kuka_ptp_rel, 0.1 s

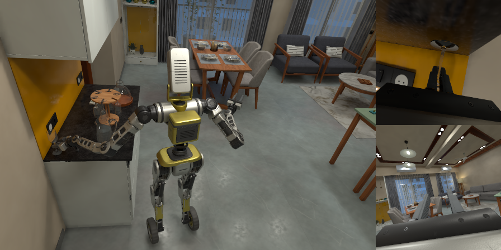R joints -49 24 48 129 111 38 107, 251 -599 348, 57 -72 40, -78 -62 0, 42. L joints -10 46 24 64 -9 -26 63, 352 777 64, 47 78 -41, -85 52 0, 7. Torso joints 466. Base. Camera -1165 493 1211, 75 -35 -57, -37 -92 9

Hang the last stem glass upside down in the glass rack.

R: PTP_REL {A1 0.02, A2 0.03, A3 -0.03, A4 0.00, A5 0.02, A6 0.03, A7 -0.06}
L: PTP_REL {A1 -1.96, A2 1.10, A3 0.60, A4 3.84, A5 0.49, A6 -3.27, A7 -1.12}
L: GRIP(0.3)
